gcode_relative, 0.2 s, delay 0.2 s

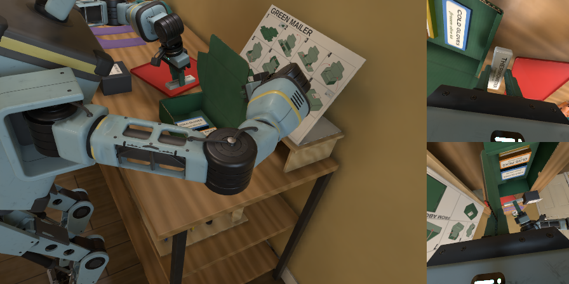R 586 -159 220, 0 77 -64, -100 -1 0, 2. L 503 119 126, 24 6 -97, -21 98 1, 31. Base. Camera 37 -819 747, 44 62 -65, 87 -48 12

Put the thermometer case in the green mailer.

T1 G91 G1 X0.0 Y0.0 Z0.0 A0.0 B0.0 C0.0 S0.1
T2 G91 G1 X-0.6 Y-43.3 Z-4.6 A-0.2 B-0.3 C-4.5 S0.3
